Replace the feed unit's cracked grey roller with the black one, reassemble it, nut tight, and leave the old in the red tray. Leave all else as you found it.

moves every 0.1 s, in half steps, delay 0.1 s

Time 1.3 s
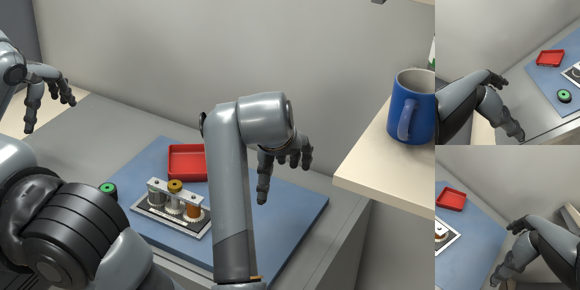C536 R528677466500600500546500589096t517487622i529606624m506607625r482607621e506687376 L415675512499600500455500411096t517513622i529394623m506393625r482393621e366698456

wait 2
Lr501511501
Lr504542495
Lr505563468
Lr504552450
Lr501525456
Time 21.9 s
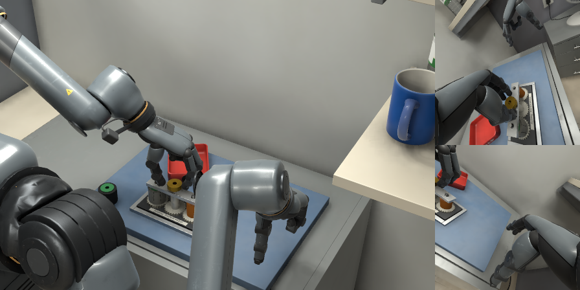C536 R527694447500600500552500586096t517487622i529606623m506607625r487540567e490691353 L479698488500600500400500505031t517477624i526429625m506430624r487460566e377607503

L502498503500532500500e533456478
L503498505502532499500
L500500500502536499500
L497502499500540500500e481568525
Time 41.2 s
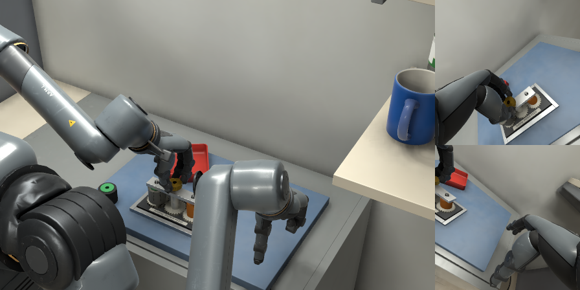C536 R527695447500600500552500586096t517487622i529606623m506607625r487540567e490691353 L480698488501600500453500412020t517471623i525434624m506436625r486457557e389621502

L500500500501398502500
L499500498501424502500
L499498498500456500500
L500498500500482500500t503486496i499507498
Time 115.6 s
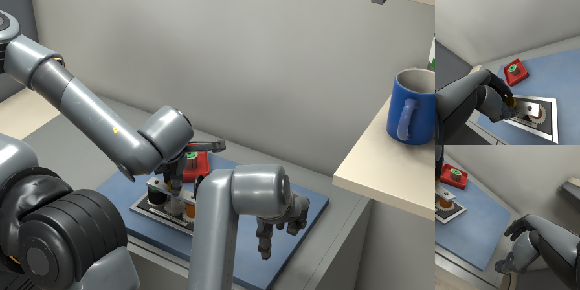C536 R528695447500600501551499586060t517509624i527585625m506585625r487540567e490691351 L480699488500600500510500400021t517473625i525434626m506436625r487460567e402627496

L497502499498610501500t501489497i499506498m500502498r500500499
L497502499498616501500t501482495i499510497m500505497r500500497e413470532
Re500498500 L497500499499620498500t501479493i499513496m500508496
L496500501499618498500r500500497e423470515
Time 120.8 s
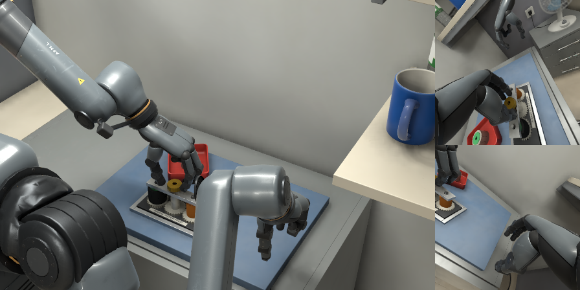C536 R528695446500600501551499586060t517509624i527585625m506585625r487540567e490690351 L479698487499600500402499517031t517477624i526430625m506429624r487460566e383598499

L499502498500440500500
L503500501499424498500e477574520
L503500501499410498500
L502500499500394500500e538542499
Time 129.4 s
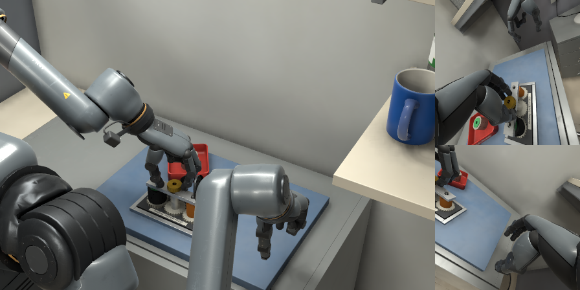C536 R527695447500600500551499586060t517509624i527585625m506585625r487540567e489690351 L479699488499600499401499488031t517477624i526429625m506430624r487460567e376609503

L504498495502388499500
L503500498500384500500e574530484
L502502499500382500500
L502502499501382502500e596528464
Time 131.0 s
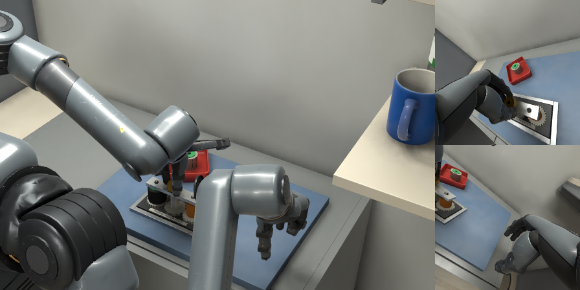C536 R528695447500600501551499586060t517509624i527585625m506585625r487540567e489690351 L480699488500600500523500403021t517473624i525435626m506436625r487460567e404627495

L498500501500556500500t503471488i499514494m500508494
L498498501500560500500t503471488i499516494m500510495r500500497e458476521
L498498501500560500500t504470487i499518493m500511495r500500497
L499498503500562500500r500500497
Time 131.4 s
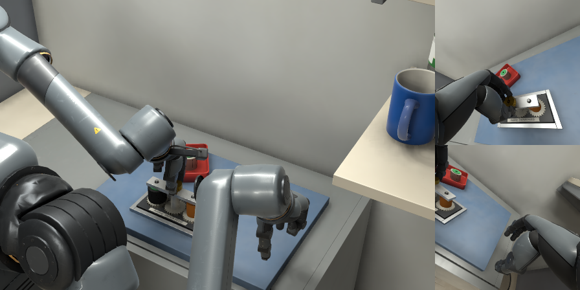C536 R528695447500600501551499586060t517509624i527585625m506585625r487540567e489690351 L479699488500600500483500401018t517470623i525433625m506436623r487460564e396623499

L499498503500562500500r500500497e452484518
L498498501499560498500i498519494r500500497
L498498501499560498500e451486513
L498498501500562500500r500499498
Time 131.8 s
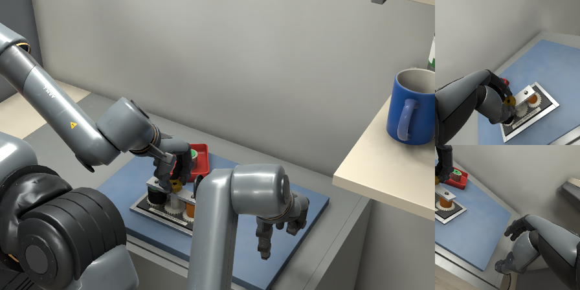C536 R528695447500600501551499586060t517509624i527585625m506585625r487540567e489690351 L479699488500600500441500419018t517469623i525433624m506437623r487460560e386620503

L501496502500562500500e460480508
L501496502499562498500
L500496500499560498500r500499499
L498496501500560500500e484466498
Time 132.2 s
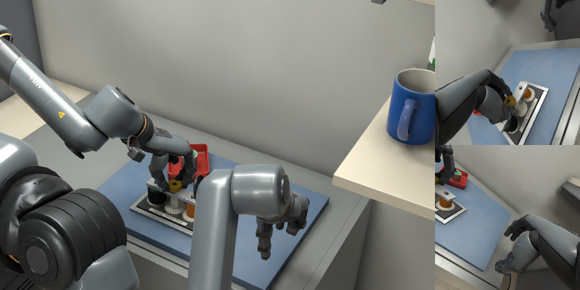C536 R528695447500600501551499586060t517509624i527585625m506585625r487540567e490691351 L479699488500600500411500455018t517469623i525433625m506436623r487459558e377616504

L500496500500562500500t503475490i499518494m500509497r500499499
L500496500500560500500t503478492i499517495m500507498r500499499
L499496498500558500500t502479493i499516495e550408464
L501496497499548498500t502481493i499515495m500506497
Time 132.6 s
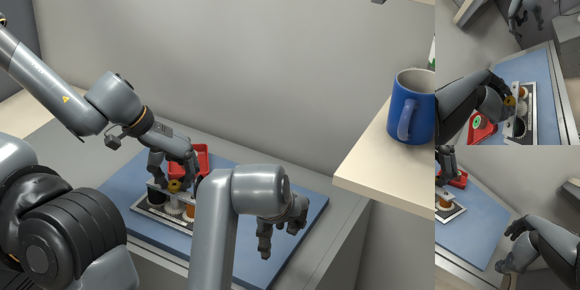C536 R528695447500600500551499586060t517509624i527585625m506585625r487540567e489690351 L479700488500600500400500499018t517469623i525433625m506436623r486457557e377608503

L503496498501534497500e613382403
L504494502502528499500m500506498
L499492503503528501500t502477492i499516495m500507498
L498492501501526502500t502474490i499518494m500508497
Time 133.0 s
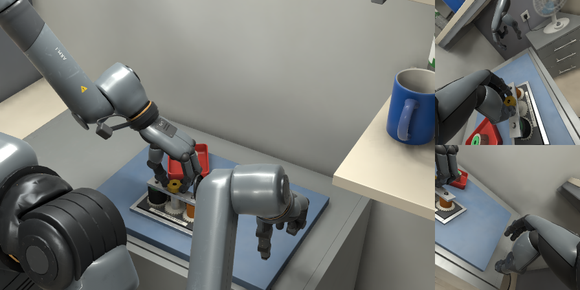C536 R528695447500600500551499586060t517509624i527585625m506585625r487540567e490690351 L479700488501600500404501528019t518470623i525433624m506437623r486457556e399585485

L496496501498522501500t502471488i498520493m500510496e518500488
L497496499500522500500
L499498498500522500500t502468486i498523492m500512495e507510503
L499500498500494500500e497498502
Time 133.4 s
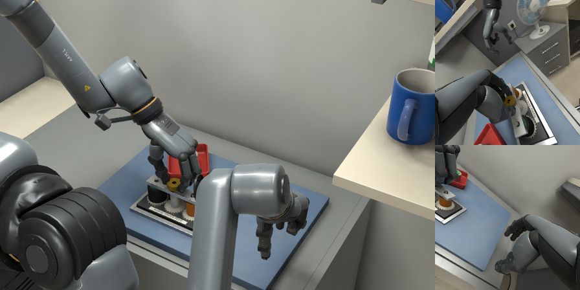C536 R528695447500600500551499586060t517509624i527585625m506585625r487540567e489690351 L479699488500600500411500545018t518470623i525433625m506437623r486457556e404584480

Le494492499
L497496499
hold
hold
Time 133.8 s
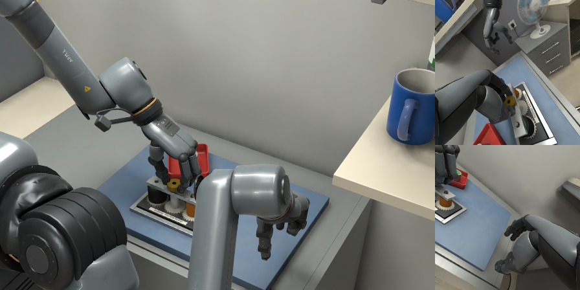C536 R528695447500600500551499586060t517509624i527585625m506585625r487540567e489690351 L479700488500600500409500542018t517470623i525434625m506437623r486457556e404584481

R500498500
L499496498500502500500
L499496498500506500500e500502500
L500496500500514500500e504504499
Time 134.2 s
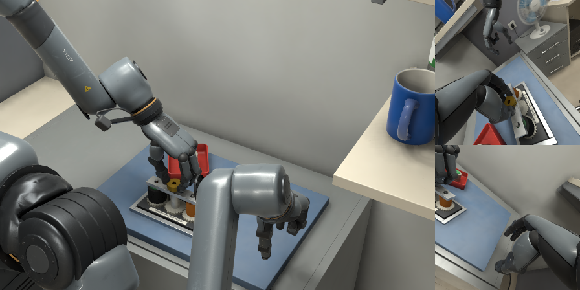C536 R528695447500600500551499586060t517509624i527585625m506585625r487540567e489690351 L479700488500600500410500543018t517470623i525434625m506438623r486457556e404584481

L500494500500528500500e507510503
L499492498501536502500e504516509
L497494499501528502500e501514509
L498496501500516500500m500510496
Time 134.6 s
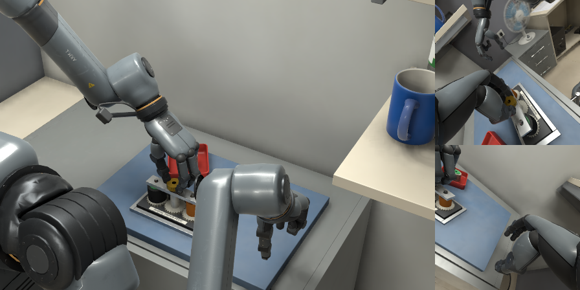C536 R528695447500600500551499586060t517509624i527585625m506585625r487540567e490690351 L479699488500600500420500560018t518470623i525433625m506438623r486457556e404587482

L497496499
hold
hold
hold
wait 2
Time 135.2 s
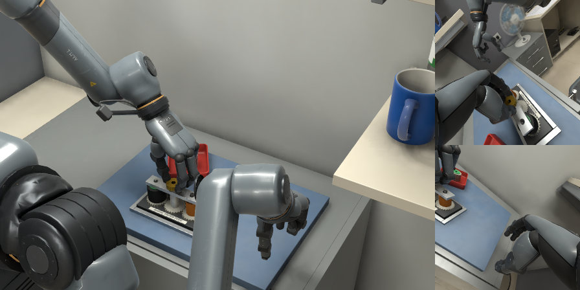C536 R528695447500600500551499586060t517509624i527585625m506585625r487540567e490690351 L479699488500600500422500563018t518470623i525433625m506439623r486457556e405588483

L499494498
L499492498
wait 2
Lt501467486m500509497
L499496498500506500500
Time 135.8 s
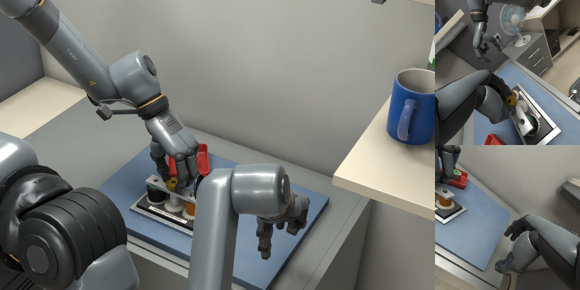C536 R528695447500600500551499586060t517509624i527585625m506585625r487540566e490690351 L479698488500600500422500563018t518470623i525433625m506439623r486457556e404588483

L497496499500522500500e505512504
L497498499500538500500e508524509
L500498500501552502500e515536512
L500496500501560502500e516546516
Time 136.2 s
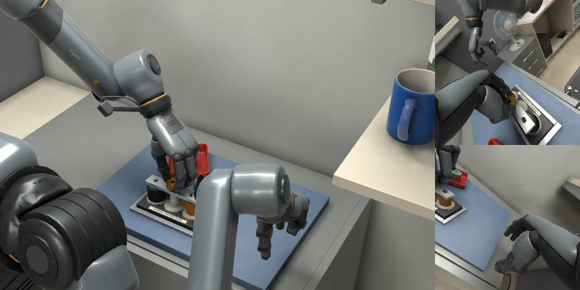C536 R528695447500600501551499586060t517509624i527585625m506585625r487540567e490690351 L479698488501600500432501573017t519470623i525432625m506438624r486457556e405590484

L499498498498562501500e512556518
L499498498498560501500t497468486i498525491m500508497e512556514
L497498499501544502500e511542509
L499500498500490500500e497492499
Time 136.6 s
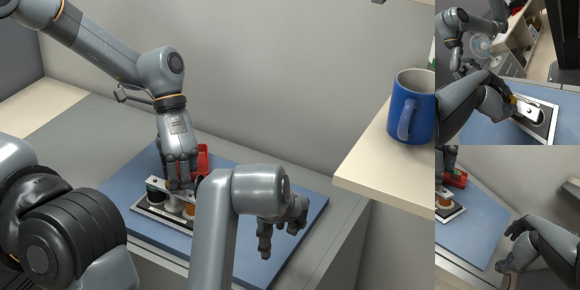C536 R528695447500600500551499586060t517509624i527585625m506585625r487540567e490690351 L480698488501600499469501595016t523469623i525432625m506440624r486457556e408601487

Le494476494
L497496499t494469486
hold
hold
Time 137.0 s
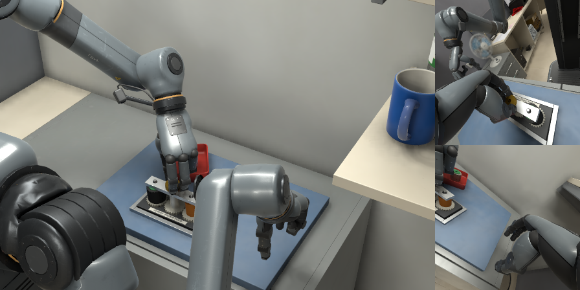C536 R527695447500600501551499586060t517509624i527585625m506585625r487540567e490690351 L479699488501600499464501593017t520469623i525432625m506438624r486457556e407600487

hold
hold
L499496498500512500500e502512503
L499496498500522500500
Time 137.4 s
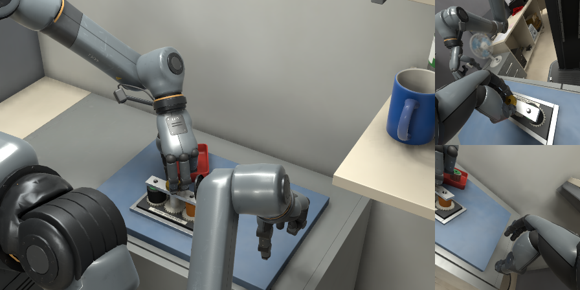C536 R528695447500600500551499586060t517509624i527585625m506585625r487540567e490690351 L479699488501600499464501593017t519469623i525432625m506438624r486457556e407600487

L499496498500526500500e504526507
L499496498500526500500
L497498502500516500500t505471488i497530489m500508497e502516503
hold
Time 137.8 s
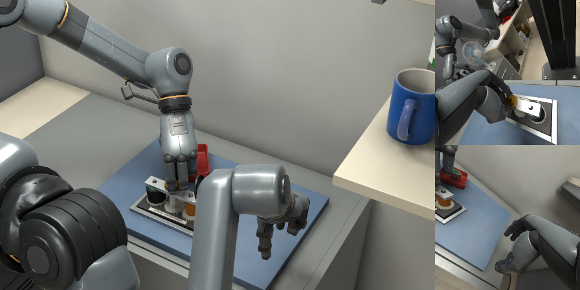C536 R528695447500600501551499586060t517509624i527585625m506585625r487540567e490690351 L480699488501600499480501598012t510465621i525431626m506441624r486457556e408605488

Lt507471488i497531488
hold
Lt506478492i498521493m500505498
L497498499t502492498i499507498m500502499e497502502
Lt499500500i500499500m500499500e494506506
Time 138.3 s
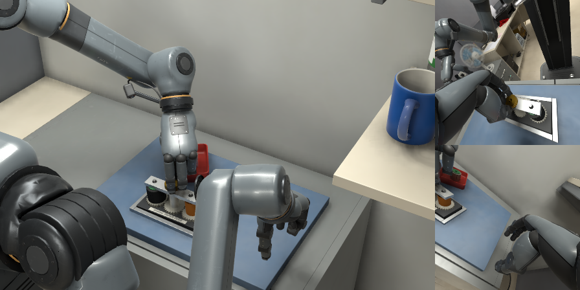C536 R528695447500600501551499586060t517509624i527585625m506585625r487540567e490690351 L480698488501600499482501598012t511466622i525432626m506442624r486457556e408606489

L496496501t499501500i500499500m500498500
Lt499501500i500499500m500498500e494504506
L497494499t500502500i500499500m500498500
L497488499t501506500i500497499m500493500r500501502e490500507
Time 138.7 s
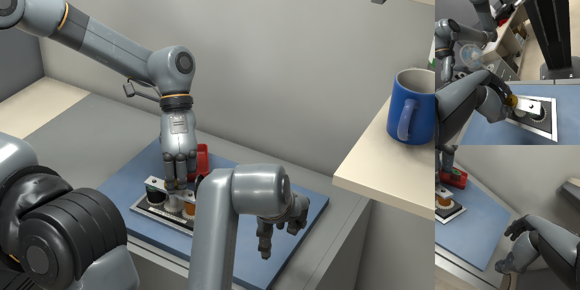C536 R528695447500600501551499586060t517509624i527585625m506585625r487540567e490690351 L480698488501600499483501598017t510467622i526429626m506440624r486457556e407607490

L494470499t503512501i501492499m500485500r500501505e485492510
L490452499t504516501i501489499m500479499r500503507e475482512
L473428499t504519501i501486499m500480499r500502507e458458513
L454416499t503519501i501486500m500483500r500501505e443440512
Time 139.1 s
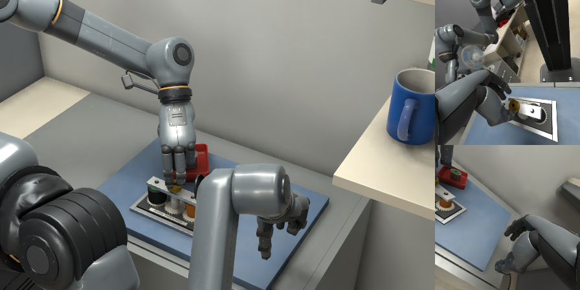C536 R528695447500600501551499586060t517509624i527585625m506585625r487540567e490690351 L479692488501600499483501599038t513478623i526421625m506425624r487459561e403605492

L435416500t502518500i501486500m500487500
L423426501i501492500
L433442501i500498499m500496500r500500501e428460507
L451458502499500503500t501502500e445482508
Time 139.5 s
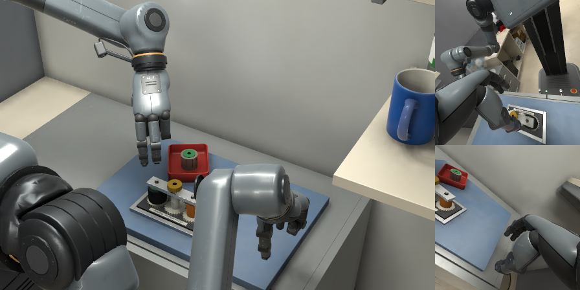C536 R528695447500600501551499586060t517509624i527585625m506585625r487540567e490690351 L466674488502600500483501599078t516500624i528405625m506406624r487460566e388591494

L474480501
L491492501
hold
L500500500
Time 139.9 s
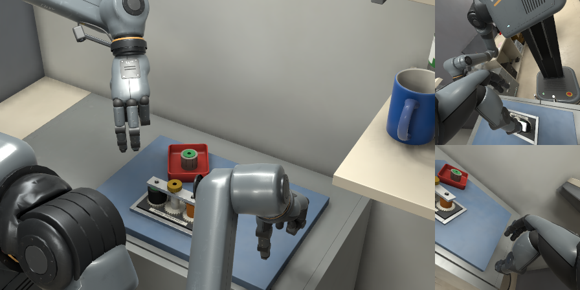C536 R528695447500600501551499586060t517509624i527585625m506585625r487540567e490690351 L459669489501600500483501599080t517502624i528406624m506405624r487460567e380588495

hold
hold
hold
hold
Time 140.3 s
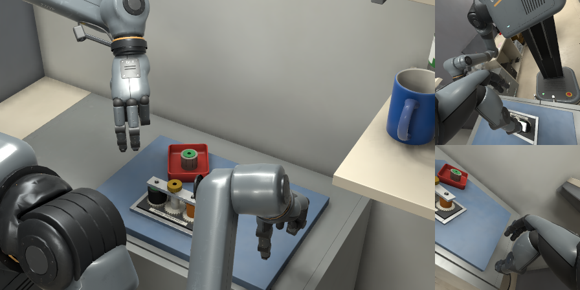C536 R528695447500600501551499586060t517509624i527585625m506585625r487540567e490690351 L459669489501600500483501599080t517502624i528406624m506405624r487460567e381588495

hold
L500500500
L500502500
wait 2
L500500500
hold
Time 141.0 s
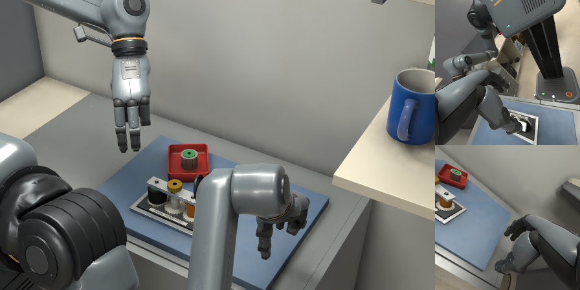C536 R528695447500600501551499586060t517509624i527585625m506585625r487540567e490690351 L459669489501600500483501599080t517502624i528406624m506405624r487460567e381589495

hold
hold
hold
hold
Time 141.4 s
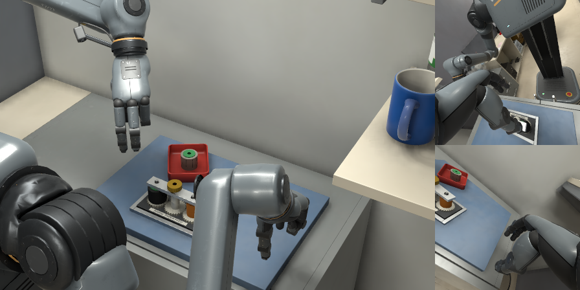C536 R528695447500600501551499586060t517509624i527585625m506585625r487540567e490690351 L459669489501600500483501599080t517502624i528406624m506405624r487460567e381589495

hold
hold
hold
hold
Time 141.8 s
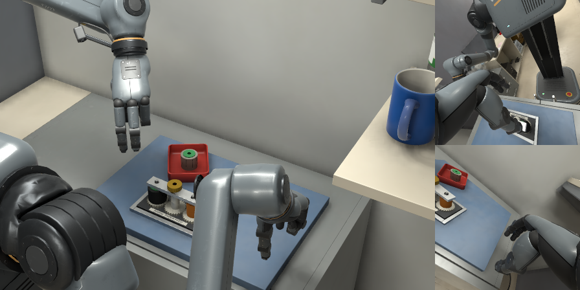C536 R528695447500600501551499586060t517509624i527585625m506585625r487540567e490690351 L459669489501600500483501599080t517502624i528406624m506405624r487460567e381589495

done
